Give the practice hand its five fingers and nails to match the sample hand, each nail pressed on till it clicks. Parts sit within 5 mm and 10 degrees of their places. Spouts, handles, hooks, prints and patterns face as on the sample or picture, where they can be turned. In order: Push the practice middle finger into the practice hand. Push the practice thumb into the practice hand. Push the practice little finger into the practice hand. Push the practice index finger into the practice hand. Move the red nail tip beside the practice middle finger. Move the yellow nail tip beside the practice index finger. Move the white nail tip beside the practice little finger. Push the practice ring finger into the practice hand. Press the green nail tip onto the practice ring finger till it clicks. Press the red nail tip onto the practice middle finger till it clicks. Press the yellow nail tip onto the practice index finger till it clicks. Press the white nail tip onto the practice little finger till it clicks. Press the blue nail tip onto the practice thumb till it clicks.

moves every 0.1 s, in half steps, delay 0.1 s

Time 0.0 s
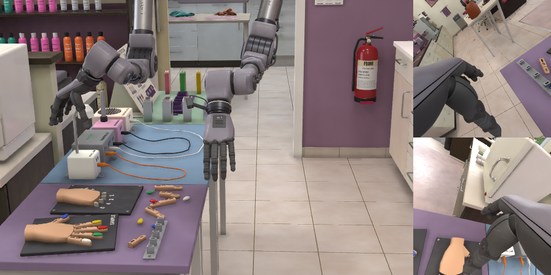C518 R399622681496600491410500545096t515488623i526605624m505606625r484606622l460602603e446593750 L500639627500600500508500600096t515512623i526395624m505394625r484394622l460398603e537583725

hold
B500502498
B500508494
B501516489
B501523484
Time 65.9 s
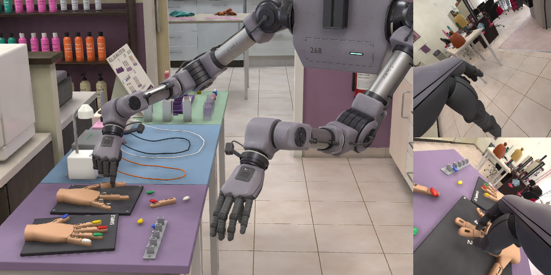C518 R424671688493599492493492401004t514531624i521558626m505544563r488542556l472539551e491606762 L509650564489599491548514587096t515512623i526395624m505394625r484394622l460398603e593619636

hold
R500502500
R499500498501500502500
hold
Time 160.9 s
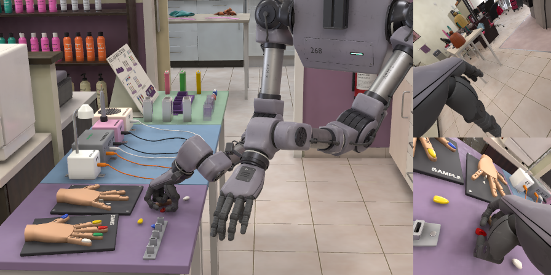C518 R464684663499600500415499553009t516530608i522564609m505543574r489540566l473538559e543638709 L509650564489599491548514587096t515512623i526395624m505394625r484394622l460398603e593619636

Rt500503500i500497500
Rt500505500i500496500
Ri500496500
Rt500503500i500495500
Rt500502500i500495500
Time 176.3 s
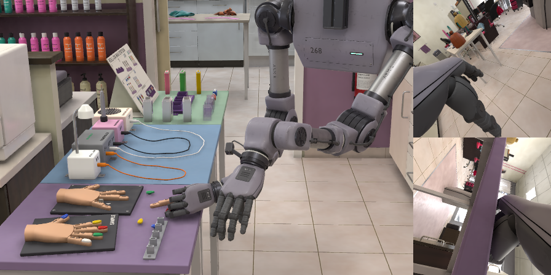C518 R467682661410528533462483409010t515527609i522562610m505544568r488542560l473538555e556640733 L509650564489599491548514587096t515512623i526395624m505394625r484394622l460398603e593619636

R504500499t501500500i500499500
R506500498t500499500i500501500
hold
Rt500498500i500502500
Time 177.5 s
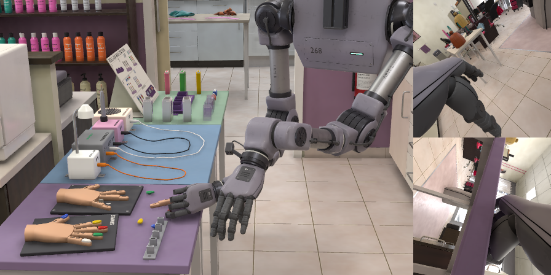C518 R468682661410529533462483409022t515520609i523570610m505544573r489540565l473537559e558640733 L509650564489599491548514587096t515512623i526395624m505394625r484394622l460398603e593619636

R512484498
R508472499t500502500
R503468501498498494500t499503500
R498470501498498486500
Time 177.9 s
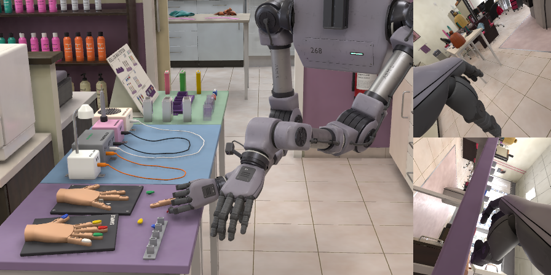C518 R470677661410530532462483409020t516522609i523570610m505544574r489540565l473538559e561640734 L509650564489599491548514587096t515512623i526395624m505394625r484394622l460398603e593619636

R492478502496496474500
R489490504495494464500
R487494504492494461500
R487494504491496459500
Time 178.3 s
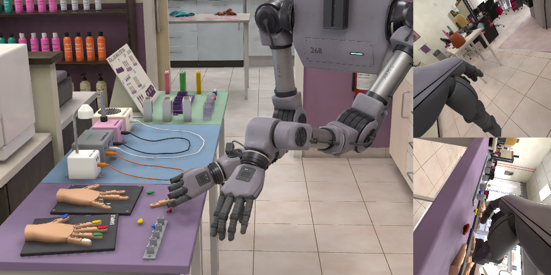C518 R468675662419553527462489408019t515523609i523570610m505544574r489540565l473538559e564639734 L509650564489599491548514587096t515512623i526395624m505394625r484394622l460398603e593619636

R488496502491496459500
R488498502491494459500
R489498504489494457500
R489496504489496457500
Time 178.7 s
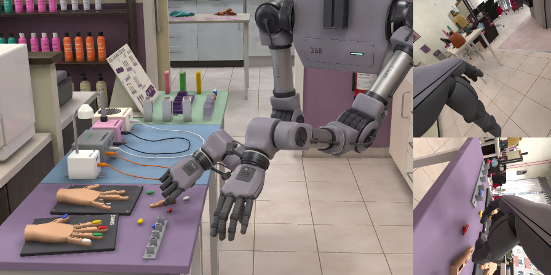C518 R466675662439577518463493407019t515523609i523570610m505544574r489540565l473538559e559640733 L509650564489599491548514587096t515512623i526395624m505394625r484394622l460398603e593619636

R488498502489496459500
R488498502489496459500
R486496502489496457500
R487496504489498457500
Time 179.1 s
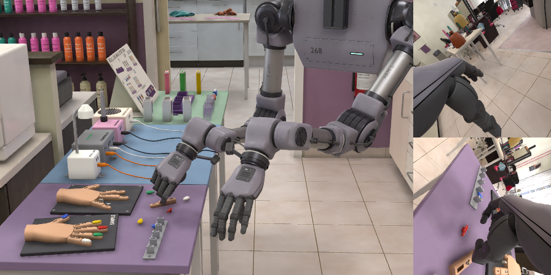C518 R465675662465593510465496406019t515523609i523570610m505544574r489540565l473538559e543639739 L509650564489599491548514587096t515512623i526395624m505394625r484394622l460398603e593619636

R487496504489498457500
R489498504487498460500
R490498503489500466500
R492498502491500471500
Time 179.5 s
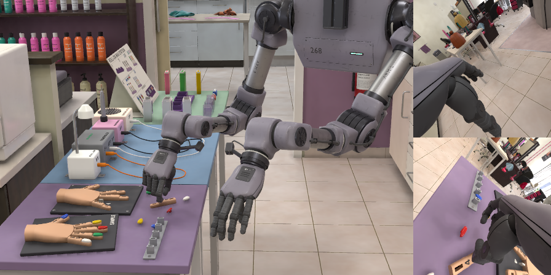C518 R463675663493600501465499406019t515523609i523570610m505544574r489540565l473538559e525634747 L509650564489599491548514587096t515512623i526395624m505394625r484394622l460398603e593619636

R496500499495500483500
hold
hold
hold
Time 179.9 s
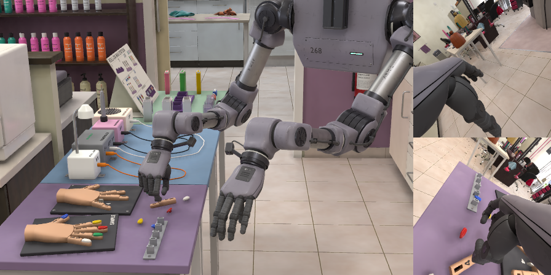C518 R463674663500600499465499406019t515523609i523570610m505544574r489540565l473538559e521633749 L509650564489599491548514587096t515512623i526395624m505394625r484394622l460398603e593619636

hold
hold
hold
R500502500
hold
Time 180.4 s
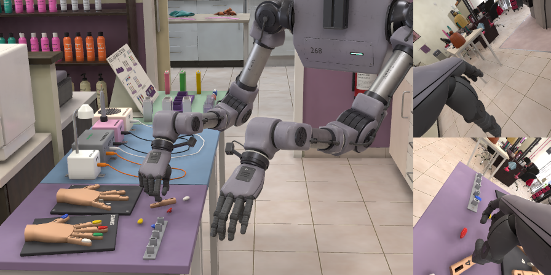C518 R463675663500600499465499406019t515523609i523570610m505544574r489540565l473538559e521633749 L509650564489599491548514587096t515512623i526395624m505394625r484394622l460398603e593619636

hold
hold
R504500499498490501500t500502500i500496500
R507500496496478501500t500504500i499495500
R509500495494462500500
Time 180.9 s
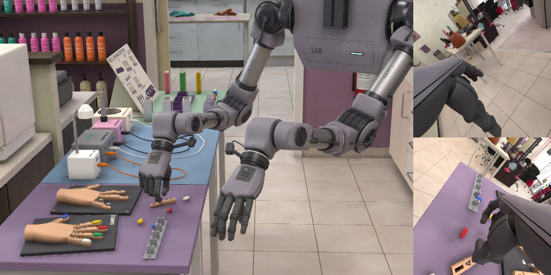C518 R463675662500600498470498405017t515524609i523568610m505544574r489540565l473538559e520632750 L509650564489599491548514587096t515512623i526395624m505394625r484394622l460398603e593619636

R513500494491448499500t500503500
R515498493489438497500
R516498491488434495500t500498500i500499500
R518498490487430494500t501500499i500497499m500500499r500500499l500500499
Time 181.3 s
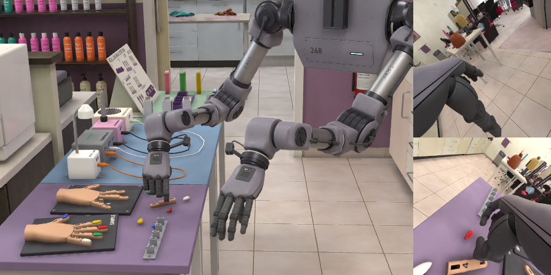C518 R467675661503600492510491401011t515528609i522565610m505544574r489540565l473538559e511627750 L509650564489599491548514587096t515512623i526395624m505394625r484394622l460398603e593619636

R518498490489430491500t500499500i500500499m500500501r500500501l500500501
R518498490491430490500t500502500i500501500m500500501r500500501l500500501
R518500490491430490500
R518502490493436490500
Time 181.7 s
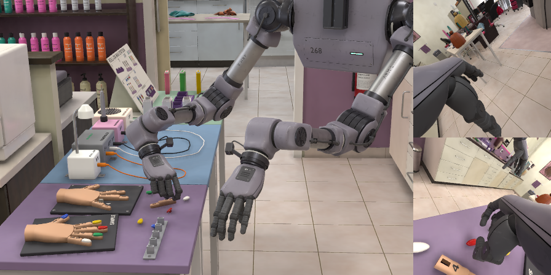C518 R471675659514598488557482420012t516527609i522564609m505544575r489540566l473537560e503626737 L509650564489599491548514587096t515512623i526395624m505394625r484394622l460398603e593619636

R516506491494448489500
R511514494498464492500m500500499l500500499
R506520498501478496500
R504514501
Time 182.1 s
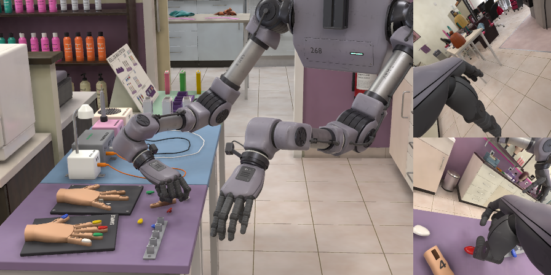C518 R474677657524597490579475444011t516528609i522565610m505544574r489540566l473538560e502625723 L509650564489599491548514587096t515512623i526395624m505394625r484394622l460398603e593619636

R502504499500498500500
hold
hold
R500508500
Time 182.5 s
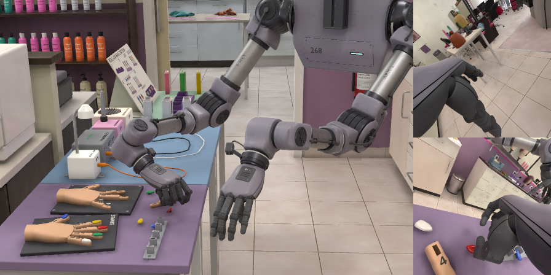C518 R474678657524597491580475446011t516528609i522565610m505544574r489540566l473538559e502625722 L509650564489599491548514587096t515512623i526395624m505394625r484394622l460398603e593619636

R500514500
R502514499
R504512499
R504506499
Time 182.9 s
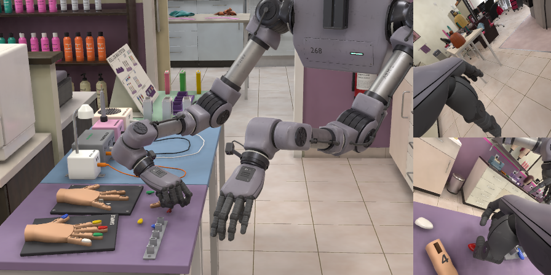C518 R475681657524597491580475446011t516528609i522565610m505544574r489540566l473538559e502625721 L509650564489599491548514587096t515512623i526395624m505394625r484394622l460398603e593619636

R506502498
R508502498
R508502498
hold
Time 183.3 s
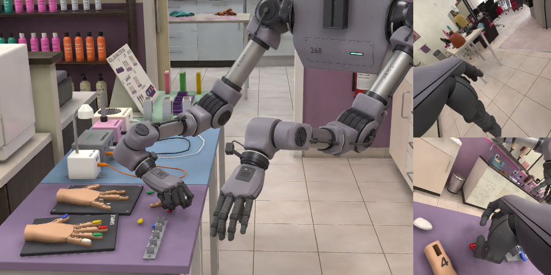C518 R476681656524597491580475446010t516529608i522565610m505544574r489540566l473538559e503626721 L509650564489599491548514587096t515512623i526395624m505394625r484394622l460398603e593619636

Rt499498501
hold
hold
R500498500
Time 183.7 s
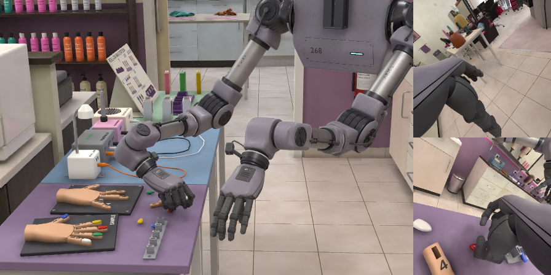C518 R476681656524597491580475446010t515529608i522565610m505544574r489540566l473538559e503626721 L509650564489599491548514587096t515512623i526395624m505394625r484394622l460398603e593619636

R500494500
R496492501501498504500
R490490501504498511500
R482490502508500518500t501501499
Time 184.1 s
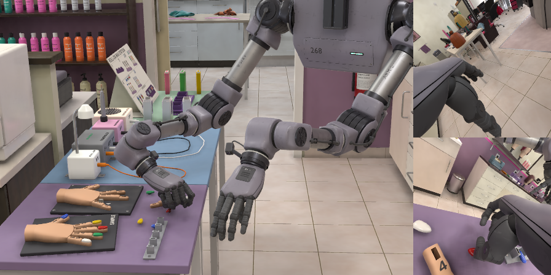C518 R476680657522597492581477446012t515527609i522565610m505544574r489540566l473538559e504626722 L509650564489599491548514587096t515512623i526395624m505394625r484394622l460398603e593619636

R477492505510500526500
R477494505508500527500
R482494504507500521500
R490496501504500511500
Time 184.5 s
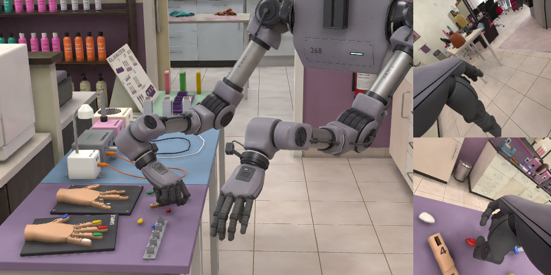C518 R470678658504600499583496445011t516528608i522565610m505544574r489540566l473537559e505627722 L509650564489599491548514587096t515512623i526395624m505394625r484394622l460398603e593619636

hold
hold
hold
R504500501497500490500
R511502501493500479500
